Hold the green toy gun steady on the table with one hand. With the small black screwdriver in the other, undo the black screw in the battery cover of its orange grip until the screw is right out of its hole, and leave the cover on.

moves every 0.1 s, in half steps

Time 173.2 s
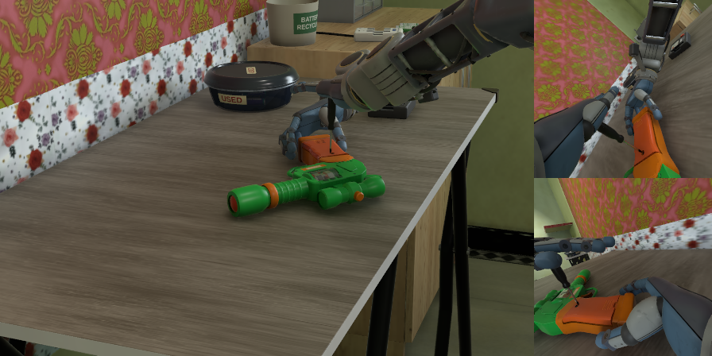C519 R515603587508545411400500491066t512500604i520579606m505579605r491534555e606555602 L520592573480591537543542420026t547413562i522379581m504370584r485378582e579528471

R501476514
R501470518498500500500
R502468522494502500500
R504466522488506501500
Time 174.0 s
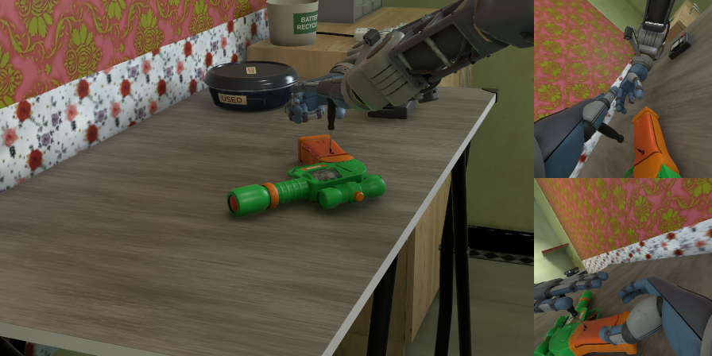C519 R516590593499528404400499501047t512509605i520570606m505569606r491534555e611550607 L520592573480591537543542420026t547413562i522379581m504370584r485378582e579528471

R517476483480510501500t500505500i500491500
R516478475482510499500t500503500i500496500m500495500
R516482469482510499500t500503500i500495500
R516486467484508501500t500503500
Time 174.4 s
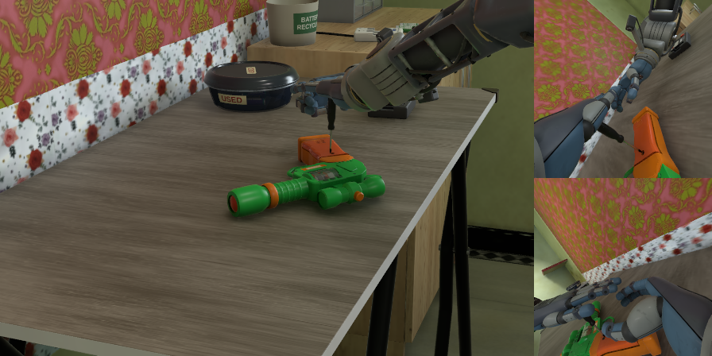C519 R519586587492514401400500509037t512514605i520564606m505563606r491534555e617544612 L520592573480591537543542420026t547413562i522379581m504370584r485378582e579528471

R512488469488506501500t500504499i500496499m500497499
R508492471494504500500t500502500i500499500m500499500
R506494473498502500500
R504496474i500501500
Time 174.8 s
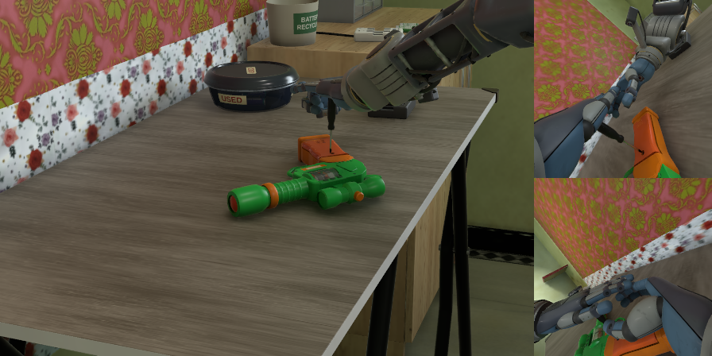C519 R521584581489510401401500511033t512516604i520562606m505562605r491534555e620541613 L520592573480591537543542420026t547413562i522379581m504370584r485378582e579528471

R500496468
R497496464
R500498466 L500508500500500500500i501501502
R500500470
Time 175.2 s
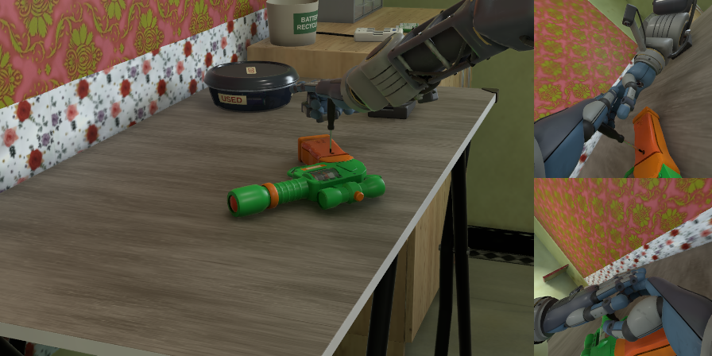C519 R520585574489510401401500511033t512516604i520562605m505562606r491534555e620540613 L520592573480590538544543421026t547413562i521378579m504370584r485378582e579529470

R498500474i501500500 Li502503503
R499500480 Li502503503
R499498486
R499498492 Li503502502
